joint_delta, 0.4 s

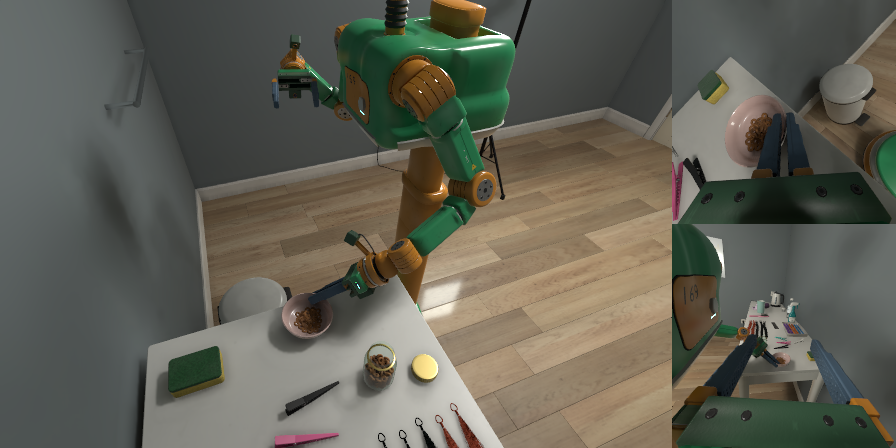R joints -11 19 33 140 -65 90 -46, 250 -73 343, 21 97 -7, 98 -21 4, 80. L joints -35 14 20 102 75 -39 85, 315 244 31, 75 -28 -61, -57 -74 -35, 7. Torso joints 823. Camera 417 689 669, -24 -70 -68, -94 33 -1

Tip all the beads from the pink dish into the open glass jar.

R499500501500501500500500 L464504528595448475599493
